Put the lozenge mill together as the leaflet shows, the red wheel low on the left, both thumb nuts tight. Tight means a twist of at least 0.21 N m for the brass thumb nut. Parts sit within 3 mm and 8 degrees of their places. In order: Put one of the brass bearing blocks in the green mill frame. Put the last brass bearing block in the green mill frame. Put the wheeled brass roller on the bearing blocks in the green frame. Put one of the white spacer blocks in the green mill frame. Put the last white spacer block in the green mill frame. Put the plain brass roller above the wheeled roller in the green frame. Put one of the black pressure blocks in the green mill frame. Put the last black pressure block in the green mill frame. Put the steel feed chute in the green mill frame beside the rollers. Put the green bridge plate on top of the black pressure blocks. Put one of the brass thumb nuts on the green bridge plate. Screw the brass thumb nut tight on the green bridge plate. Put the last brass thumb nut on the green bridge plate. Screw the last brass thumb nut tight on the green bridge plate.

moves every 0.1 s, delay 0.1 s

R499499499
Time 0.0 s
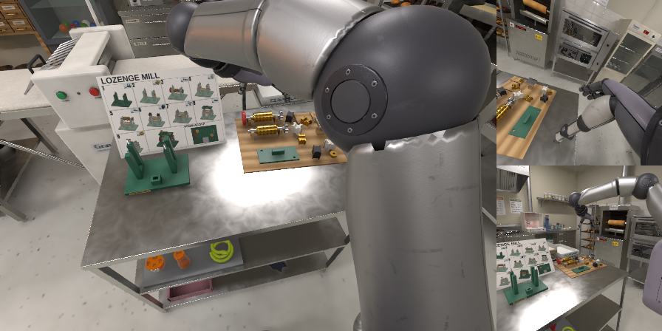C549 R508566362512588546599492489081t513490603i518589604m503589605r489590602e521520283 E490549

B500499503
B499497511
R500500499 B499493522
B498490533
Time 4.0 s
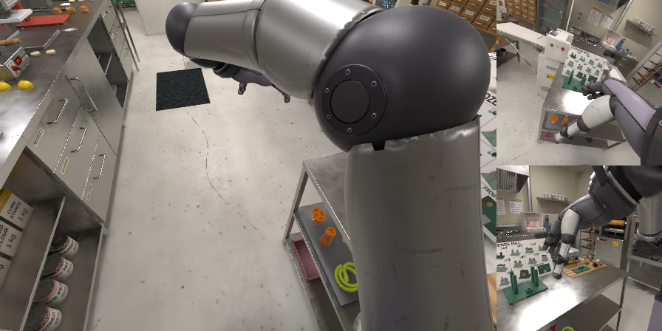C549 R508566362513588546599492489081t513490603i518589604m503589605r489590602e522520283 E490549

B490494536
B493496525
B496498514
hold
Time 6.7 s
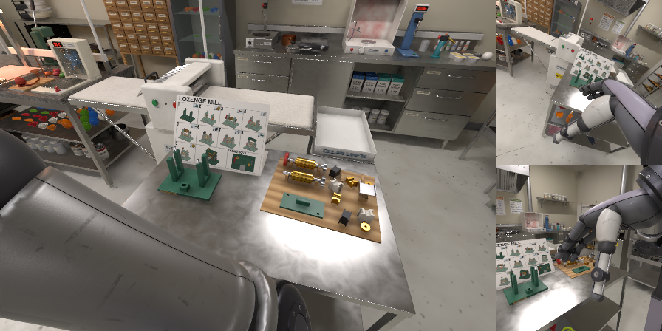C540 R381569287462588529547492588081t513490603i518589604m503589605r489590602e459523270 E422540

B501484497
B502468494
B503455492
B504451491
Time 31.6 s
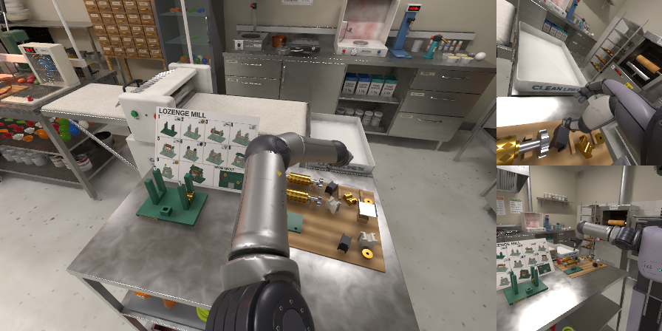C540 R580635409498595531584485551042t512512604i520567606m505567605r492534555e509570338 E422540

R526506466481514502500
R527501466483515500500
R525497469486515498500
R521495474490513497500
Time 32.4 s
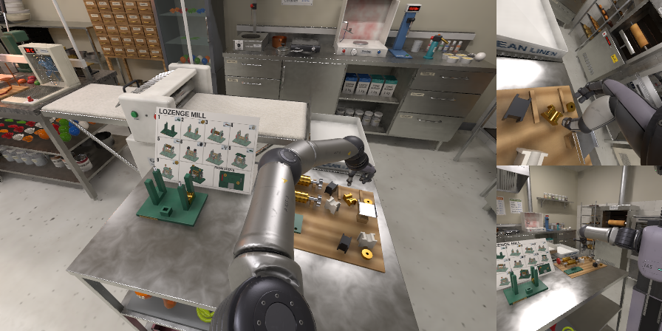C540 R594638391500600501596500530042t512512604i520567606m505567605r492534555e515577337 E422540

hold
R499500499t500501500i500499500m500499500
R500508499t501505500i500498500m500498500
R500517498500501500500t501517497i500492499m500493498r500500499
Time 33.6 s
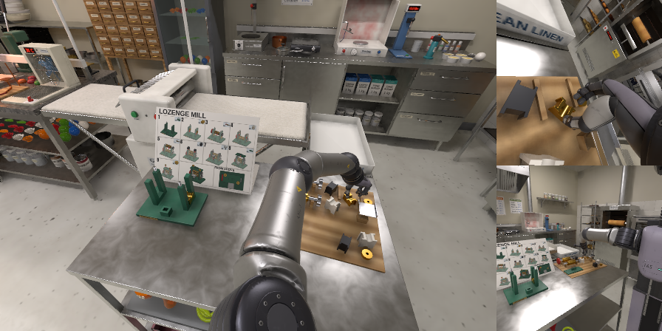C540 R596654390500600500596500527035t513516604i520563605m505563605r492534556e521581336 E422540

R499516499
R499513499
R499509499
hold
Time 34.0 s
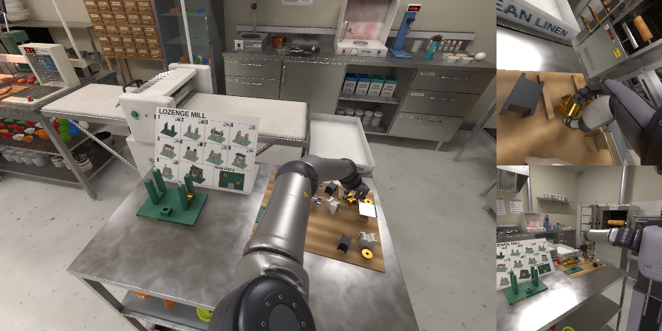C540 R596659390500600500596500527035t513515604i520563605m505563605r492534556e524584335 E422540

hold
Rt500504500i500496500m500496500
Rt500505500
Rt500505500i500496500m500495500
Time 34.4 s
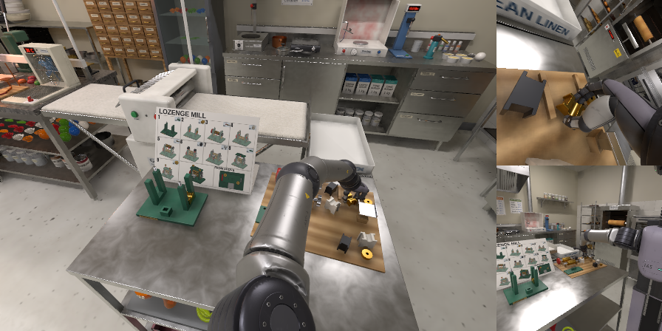C540 R596660390500600500596500527031t513517604i520561605m505561605r492534556e525584335 E422540

Rt500504500i500496500m500495500
Rt500498500i500496500
Rt500507499m500497499r500500499
Rt502523493i499491498m500491496r500500498
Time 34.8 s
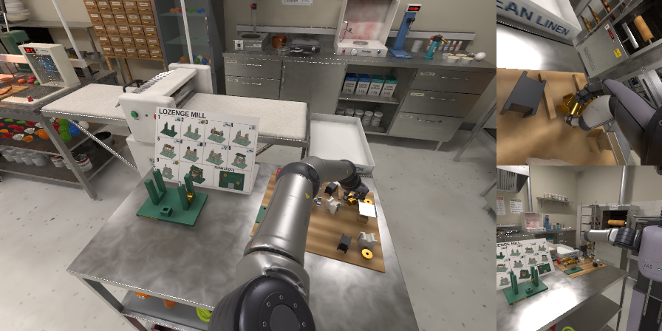C540 R596660390500600500596500527026t513519604i520557605m505557605r492534556e525584335 E422540

Rt504537483i498485494m500485492r500500497
R499497498t504536483i498483494m499483492
R499489499t504534484i498482493m499482492r500500498
R499478499t503531486i498483494m499483493r500500498
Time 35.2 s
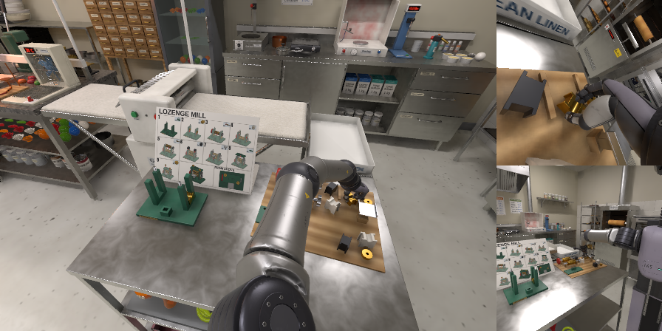C540 R596660390500600500596500527021t513523604i519557605m504556605r492534553e525584334 E422540

R499469499t502528489i499485495m500485494r500500498
R498465499t501524491i499488496m500487495r500500498
R498474499t501520493i500490497m500489496r500500498
Rt500516495i499492498m500491497r500500498
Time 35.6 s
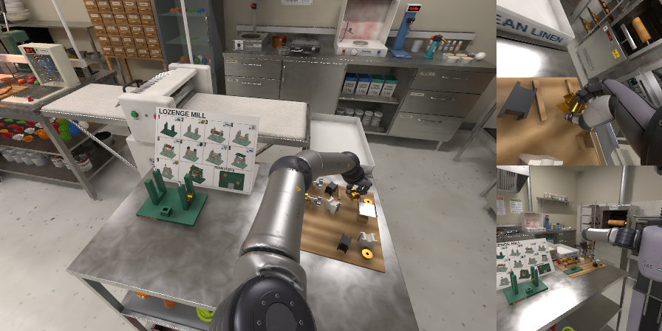C540 R596651390500600500596500527021t513523604i519556605m505556605r492534550e521581336 E422540

R499493498t500514496i499493498m500492497r500501498
Rt500513496
Rt500514496r500501499
Rt500515496r500501499
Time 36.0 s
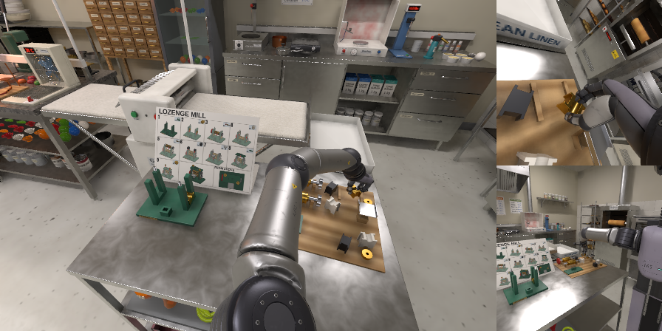C540 R595649390500600500596500527022t513522604i519556605m505556605r492535548e519580336 E422540

R494495498500501500500t501520494i499490497m500490496
R485490496500503500500t502523493i499489497m500488496
R470485494500505500500t502523492r500501499
R454483491500507499500
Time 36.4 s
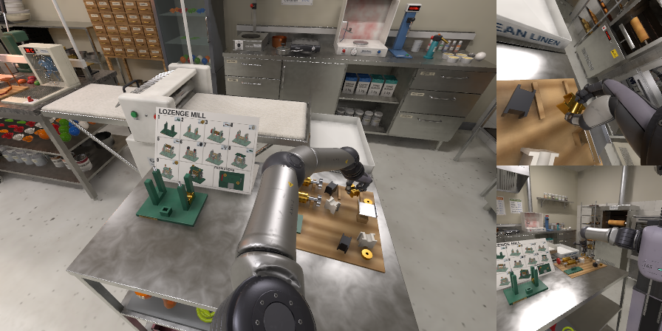C540 R593647390500600500597500525022t513522604i519556605m506556605r492536547e517579337 E422540

R442484489500507499500t501521493i499490497m499489495
R435487487500507500500t501519494i499491498m499490496
R432490486500507500500t501517495i499492498
R431492486499507500500t501516495m499491497
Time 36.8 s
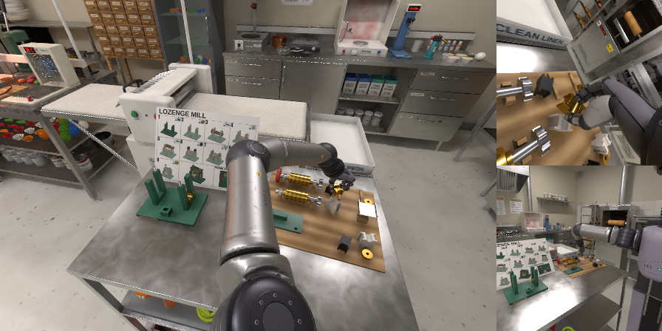C540 R575643387500600501598500518022t513522604i520556605m505556605r492536547e499573338 E422540

R431494486499506500500t501515496i500493498m500492497
R431495486499506500500t501514496i500494498
R431496486499505500500t501513496m500493497e444501477
R431496486499505500500e446506474
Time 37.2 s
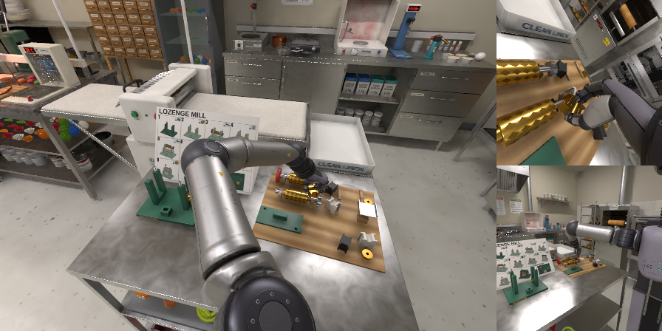C540 R552641383500600501599499511022t513521604i520556605m506556605r492536547e478569334 E422540

R431497486499505500500t501516496i499493498m499492497
R431498486500505500500t502521493i499491497m499489496
R432498487500505500500t502525491i498489497m499488495
R432499487500505501500
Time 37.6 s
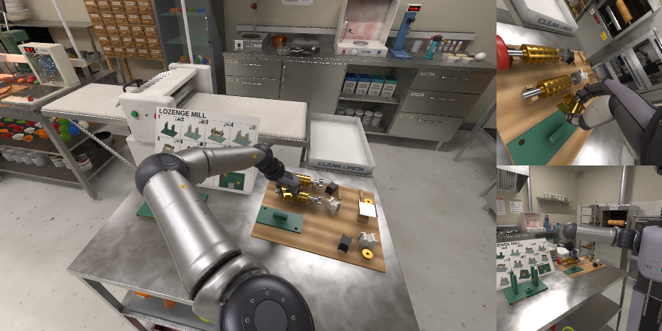C540 R529640379501600500600499505022t513522604i520556605m505556605r492536547e460570324 E422540

R433499487499505501500t502524492m500488495
R432499486499505500500t502523492
R432499487500505500500t502521493i499490497m500489496
R432500486500505500500t501519494i500491497m500490496e476510467
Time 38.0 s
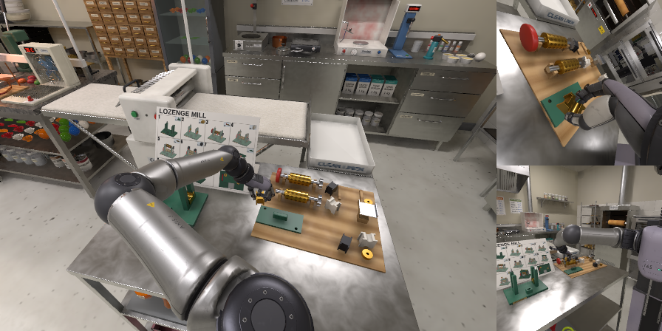C540 R506640375500600500600500500022t513522604i519556605m505556605r492536547e448572313 E422540

R433501486500505500500t501518495i500492498m500491497
R433502487500505500500t501516495
R433502487500505500500i499493498m499492497
R433503487500505501500t501515496
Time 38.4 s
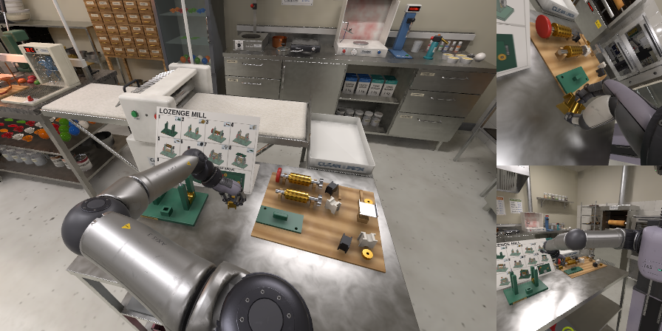C540 R484641371501600501600499494022t513522604i520556605m505556605r492536547e441575302 E422540

R433504486499506501500
R433506487499507501500t501517496m500491497
R435509488500507500500t501518495i499492498
R439513488500508500500
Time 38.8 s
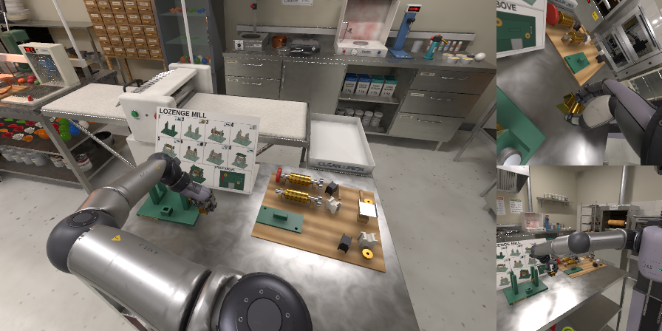C540 R461643367500600500599500487022t513522605i520556605m505556605r492536547e438577297 E422540

R451517494500506500500e505519508
R468521504500504501500t501517495e510522518
R483523512500502501500t501516495i499493498
R491523516t501515496m500492497
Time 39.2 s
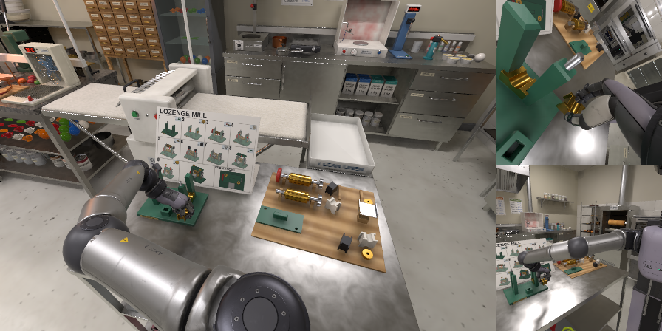C540 R446649366501600500598499480022t513522605i520556605m505556605r492536547e439583299 E422540

R496521515
R498517510
R500512505t500508498i500497499m500496498
R501506502t500501500i500500501m499500500
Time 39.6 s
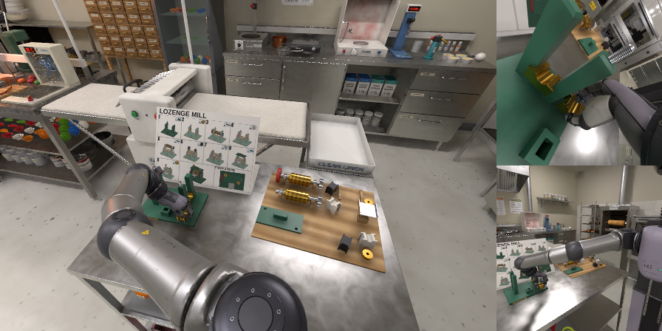C540 R444657371500600500598500480022t513521605i520556605m505556605r492536547e445589307 E422540

R501502500t500499500i500501500m500501500
Rt500497500i500502500m500502500
Rt500496500i500504500m500504500
Rt500493500i500507500m500507500r500499502
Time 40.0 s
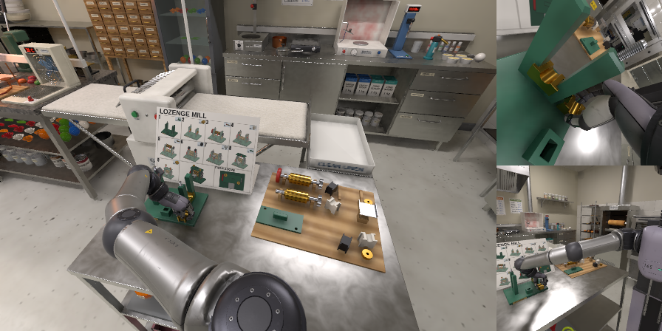C540 R444658371500600500598500480027t513519605i520558605m505558605r492536547e446591308 E422540

Rt500495500r500499504
Rr500499504
Rr500499505
Rr500499504
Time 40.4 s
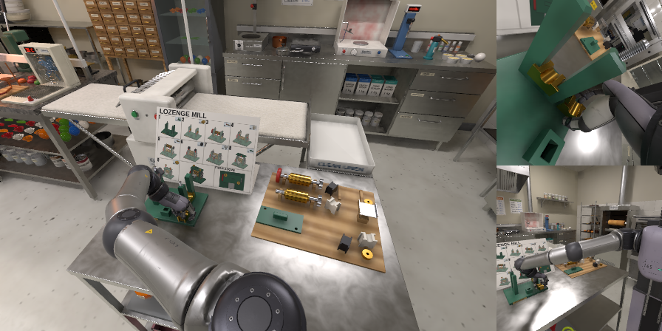C540 R444658371500600500598500480039t513514605i520565605m505565606r492535550e446591308 E422540

Rr500499504
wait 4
R501499499
R502499499
hold
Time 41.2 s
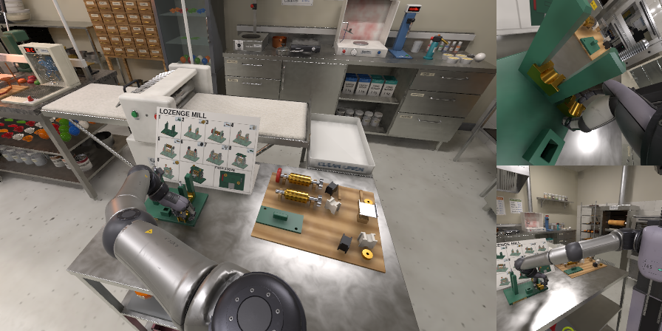C540 R444658371500600500598500480039t513513605i520565605m505565606r492534555e446591308 E422540

hold
hold
R500499497506500499500
R499499496511500497500
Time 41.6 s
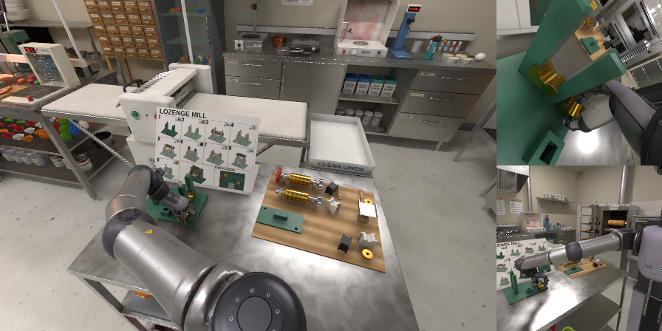C540 R444658371500600500598500480039t513513605i520565605m505565606r492534555e446591308 E422540

R499498494517500496500
R499498493520500496500
R499498492522500496500
R499499492523500495500
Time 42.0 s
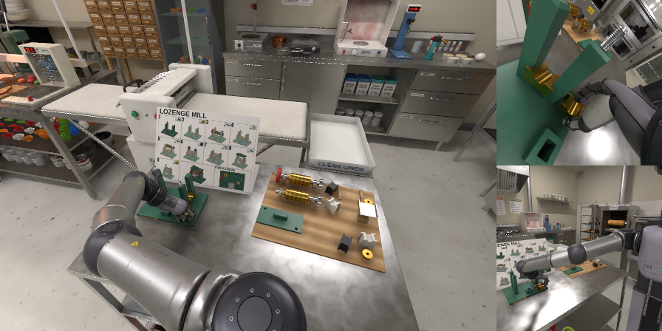C540 R444658371503599516598500480039t513513605i520565605m505565606r492534555e441591300 E422540

R499499493523500495500
R499500493523500495500e494520464
R499501493522500496500
R499502493521500496500
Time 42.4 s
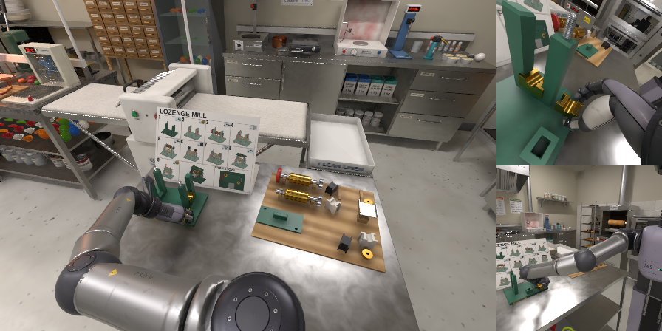C540 R443658370509591541598500480039t513513605i520565605m505565606r492534555e437594288 E422540

R499501494518500496500
R499501495515500497500
hold
hold
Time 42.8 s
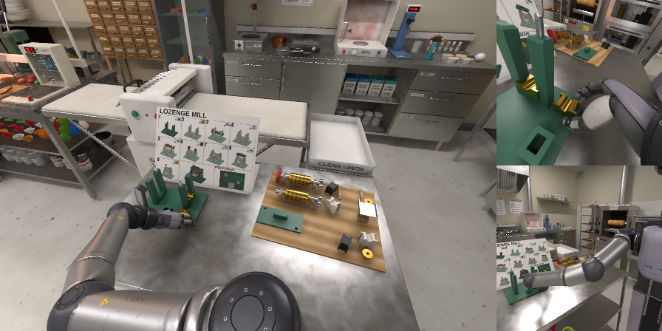C540 R443658368512579560598500480039t513513605i520565605m505565606r492534555e437601279 E422540

hold
Rt500505500i500496500m500495500
Ri500495500
Rt500505500i500495500m500495500
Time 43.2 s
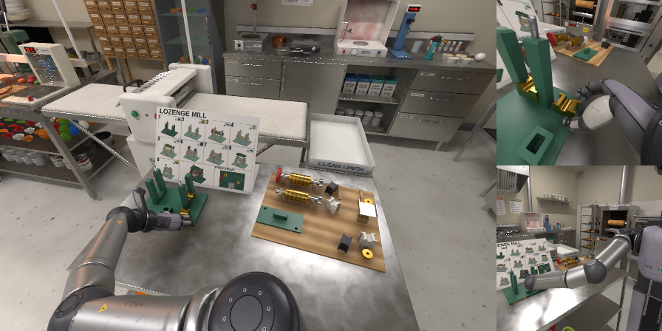C540 R443658368513577563598500480037t513514605i520564605m505564605r492534555e437602278 E422540

Rt500505500i500495500m500494500
Rt500505500i500495500
Rt500505500m500496500
Rt500509498i500496499m500496498
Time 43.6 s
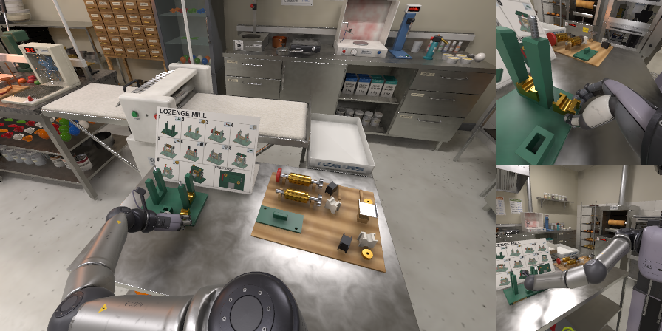C540 R443658368513577563598500480025t513520605i520558606m505558606r492534555e437602278 E422540

Rt501519494i499492497m499492496r500500497
R500498498i499491497m499492496
R500489496i499490498m499490497
R500477494i499490498r500500498
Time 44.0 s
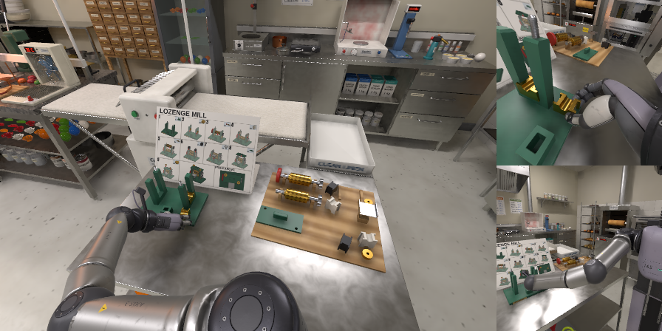C540 R443658368513577563598500480022t513522604i520556605m505557605r492534553e437602278 E422540

R500463493t502518494r500500498
R499453493t502517495i499491497m500492497r500500498
R500444494r500500498
R500439497501500499500r500500498e494474488
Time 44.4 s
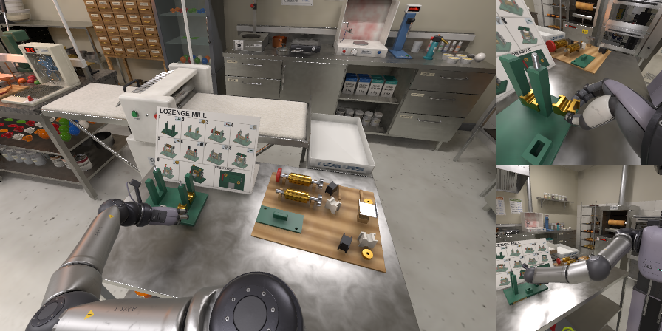C540 R442646366512577563598500480022t512521604i520556605m505556605r492534550e435596274 E422540

R501436499r500500498
R501436499r500501498
R501442499
R500451499
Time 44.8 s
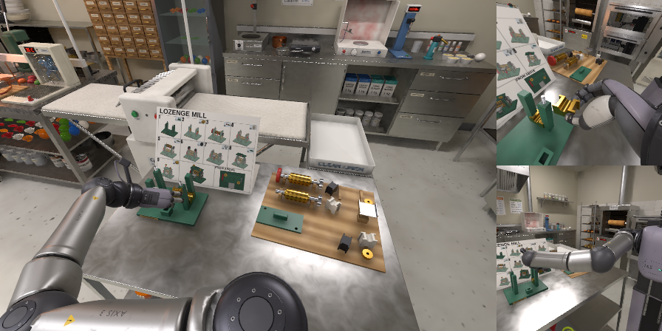C540 R442626366513577563598500480022t512521604i520556605m505556605r492535548e433587271 E422540

R501468499t503516496i498492498r499501499
hold
hold
hold
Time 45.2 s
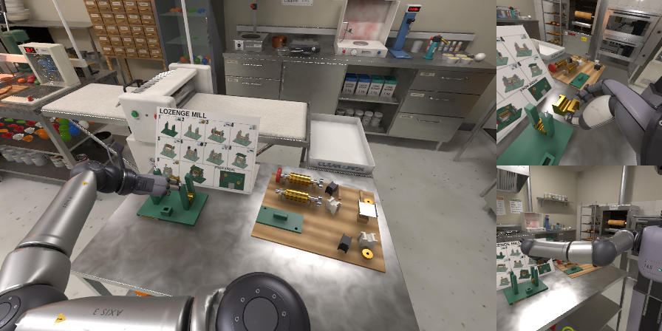C540 R443616366513577563598500480022t513521605i519556605m505556605r491536547e432580270 E422540

Rm500494498
hold
B504500500
B516500500
Rt501515496 B532500499
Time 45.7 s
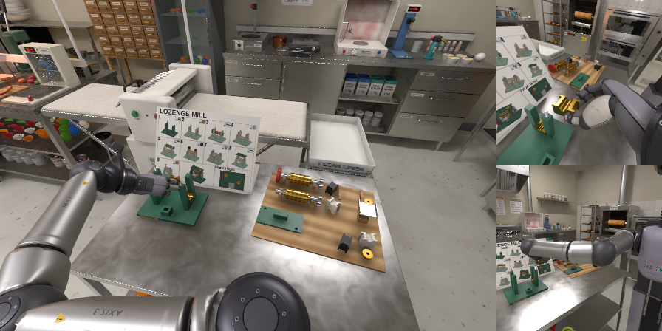C540 R442615366513576563598500480022t513521605i519556605m505556605r491536547e432580270 E422540

B545500499
B549500499
B545500500
B534500500
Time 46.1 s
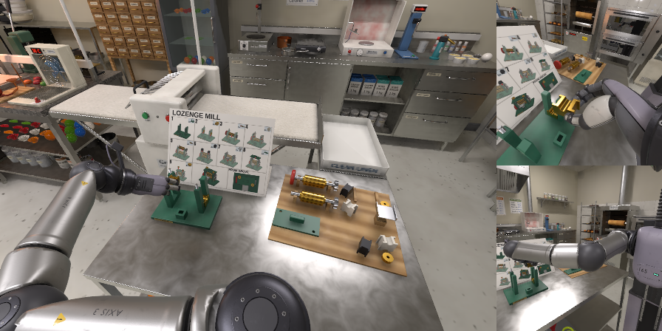C540 R443616366513576563598499480022t513521605i519556605m505556605r491536547e433580270 E422540

Rt501515496i500492498 B518500500
hold
hold
Ri499493498
